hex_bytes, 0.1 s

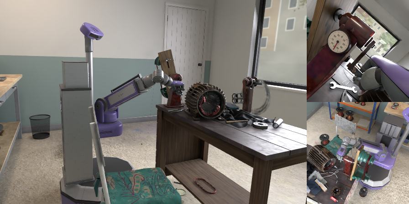R 191 244 1525, 39 90 21, 77 -45 45, 0, tips 18 48 121, 16 59 122, 6 34 72, -8 29 64, -17 31 56. Camera 1130, 1 19 98, 100 -3 0

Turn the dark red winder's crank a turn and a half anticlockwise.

8007FC7FB800800800FFF800800800800800800800800800800800800819800801
